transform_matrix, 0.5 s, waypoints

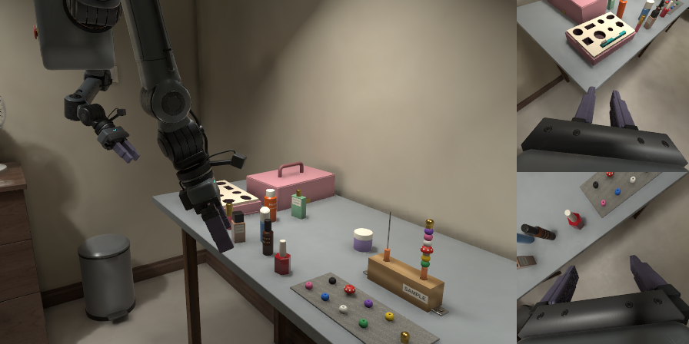R 201 -607 126, 34 -13 -93, -34 -94 1, 94. L 141 103 147, 50 -54 -68, -73 -68 0, 29. Base. Camera -67 -1310 453, 43 87 -26, 90 -44 -1
right matrix: 0.879 -0.337 0.337 0.201 -0.312 -0.941 -0.128 -0.607 0.361 0.008 -0.933 0.126; gripper: 0.094
left matrix: 0.460 -0.731 0.504 0.141 -0.496 -0.682 -0.538 0.103 0.737 -0.002 -0.676 0.147; gripper: 0.029
base: 0.000 0.000 0.000

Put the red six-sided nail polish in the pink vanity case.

right matrix: 0.646 -0.252 0.720 0.299 -0.166 -0.968 -0.191 -0.582 0.745 0.004 -0.667 0.125; gripper: 0.057
left matrix: 0.460 -0.731 0.504 0.141 -0.496 -0.682 -0.538 0.103 0.737 -0.002 -0.676 0.148
